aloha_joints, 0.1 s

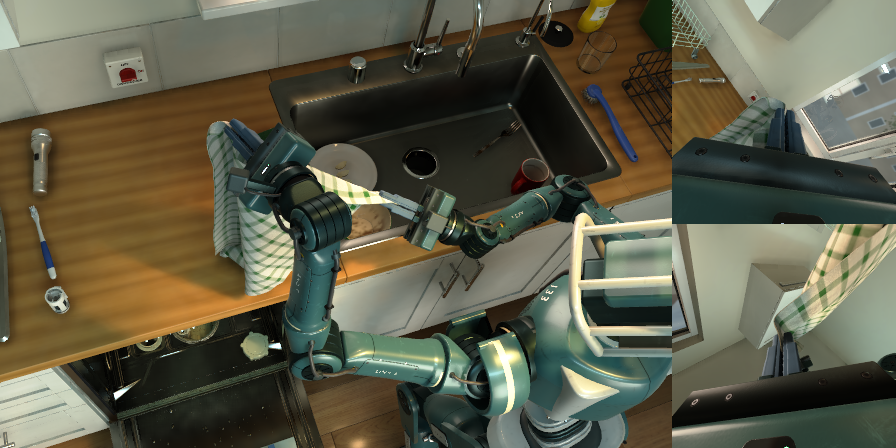R joints 75 -10 -76 102 -22 -46 44, 370 293 1229, 47 81 34, -57 57 -59, 2. L joints 136 67 -57 76 62 -94 47, 396 553 1493, 94 27 -23, 35 -72 60, 2. Torso joints 367. Camera -150 671 2241, 43 -24 -87, -33 -94 9
[2.372, 1.171, -0.988, 1.334, 1.090, -1.634, 0.822, 0.02, 1.307, -0.182, -1.335, 1.773, -0.380, -0.796, 0.773, 0.02, 0.367]

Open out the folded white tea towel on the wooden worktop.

[2.378, 1.183, -0.981, 1.268, 1.058, -1.573, 0.898, 0.00, 1.507, -0.172, -1.316, 1.757, -0.177, -0.848, 0.645, 0.00, 0.367]
